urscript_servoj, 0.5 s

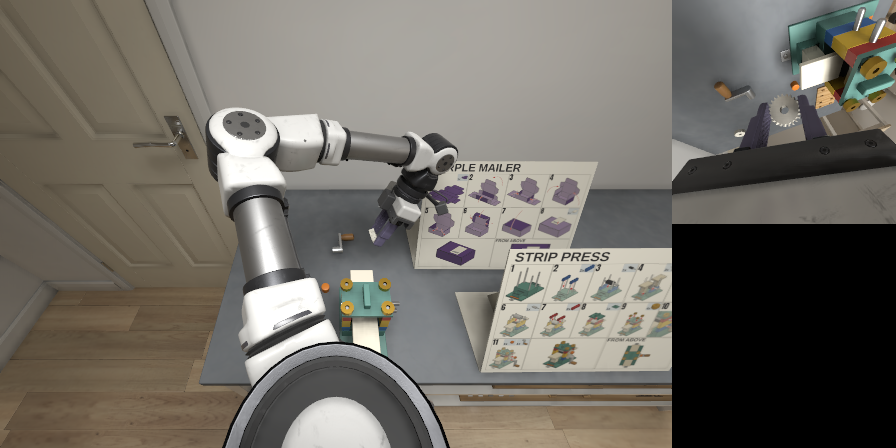R joints -27 105 104 105 73 102 14, 643 -100 159, -22 43 -88, -97 -7 21, 36. Torso joints 687. Base. Head 0 50. Camera 247 0 674, 64 0 -77, 0 -100 0
servoj([-0.4759, 1.8290, 1.8073, 1.8359, 1.2707, 1.7749, 0.2485])
rq_move(172)
set_torso([0.687])
set_base([0.000, 0.000, 0.0000])
set_head([0.0009, 0.8739])

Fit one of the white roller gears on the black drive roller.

servoj([-0.1158, 1.7958, 2.0756, 1.8011, 1.0340, 1.8093, 0.2479])
rq_move(255)
set_base([0.000, 0.000, -0.0001])
